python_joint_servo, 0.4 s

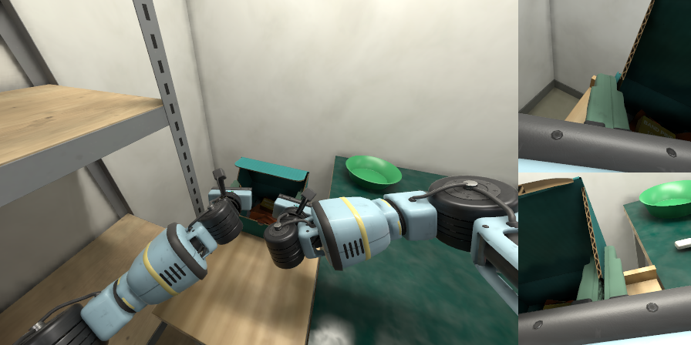R joints 114 27 -109 109 5 -111 116, 606 -200 150, 84 -51 -16, -52 -85 -2, 3. L joints 79 10 -59 90 -13 -61 59, 688 -4 138, 94 -17 -28, -18 -98 0, 0. Torso joints 358. Base. Head -8 36. Camera 217 -12 524, 80 -11 -59, -14 -99 0
right.servo_j([1.983, 0.469, -1.911, 1.898, 0.087, -1.945, 2.026])
right.gripper.move(0.003)
left.servo_j([1.373, 0.176, -1.026, 1.573, -0.221, -1.059, 1.035])
left.gripper.move(0.000)
torso.move(0.358)
base.move(0.000, 0.000, 0.000)
head.move(-0.137, 0.630)

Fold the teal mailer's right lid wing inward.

right.servo_j([1.959, 0.447, -1.955, 1.880, 0.010, -1.985, 2.057])
left.servo_j([1.352, 0.186, -1.029, 1.584, -0.238, -1.054, 1.044])
